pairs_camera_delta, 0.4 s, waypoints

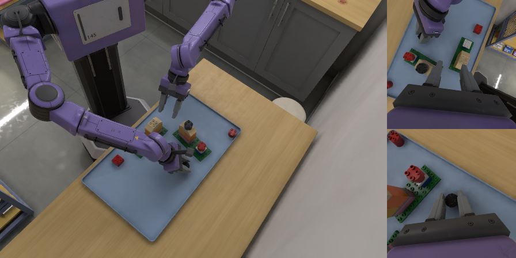R -27 136 1068, 47 38 80, 9 88 -47, 31. L -90 -64 1022, -28 79 54, -91 -40 12, 43. Base. Camera 1030, 10 -48 -87

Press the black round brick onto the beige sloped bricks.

R: position x=-15 y=-49 z=-43 rotation rx=+0.2 ry=-1.5 rz=-2.3 grip=-10 | L: position x=+59 y=+0 z=-1 rotation rx=+1.2 ry=-9.0 rz=-17.1 | base forward=+0 left=+0 turn_left=+0.0
